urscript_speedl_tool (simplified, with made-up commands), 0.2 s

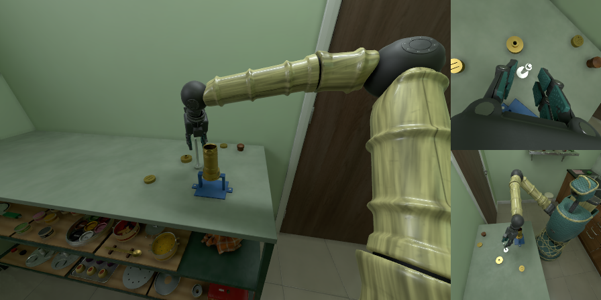R -123 274 584, -14 88 45, 96 1 29, 42. Base. Head -19 28. Camera 421, 0 47 88, 100 0 0

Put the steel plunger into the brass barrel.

speedl(in_tool([0.000, 0.000, 0.066, 0.00, 0.00, 0.00]), a=5)
rq_move(159)
set_base([0.000, 0.000, 0.00])
set_head([0.00, 0.00])
